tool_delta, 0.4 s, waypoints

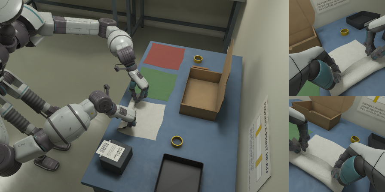R -101 1034 772, -9 96 26, 98 14 -17, 0, tips 31 58 149, 30 75 156, 5 68 155. L -53 1028 931, -23 96 -18, -91 -14 40, 0, tips 25 -58 149, 31 -74 156, 6 -68 154. Base. Camera 1939, 0 74 68, 100 0 0

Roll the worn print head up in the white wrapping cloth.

R498506505512501504500t501507497i500493498m500501500 L498494505487501497500t502492497i500506498m500500500 B500500500
